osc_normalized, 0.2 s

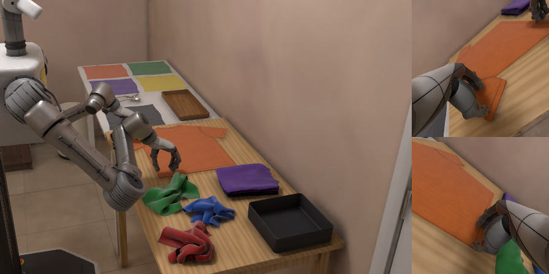R 536 -61 815, 0 0 -100, 100 6 0, 37, tips 14 24 134, 25 77 135, 6 78 135, -11 78 131. L 448 233 815, 0 0 -100, -100 3 0, 44, tips 14 -21 134, 24 -80 135, 6 -81 135, -11 -82 131. Base. Camera 180 -1642 1747, 28 85 -44, 95 -30 4

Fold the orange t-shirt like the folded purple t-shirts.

[0.001, 0.001, -0.034, 0.000, 0.000, 0.000, 0.27, 0.000, 0.000, 0.000, 0.000, 0.000, 0.000, 0.000, 0.000, 0.000, 0.000, 0.000, 0.000, -0.001, 0.000, -0.028, 0.000, 0.000, 0.000, 0.16, 0.000, 0.000, 0.000, 0.000, 0.000, 0.000, 0.000, 0.000, 0.000, 0.000, 0.000, 0.000, 0.000, 0.000, 0.000]
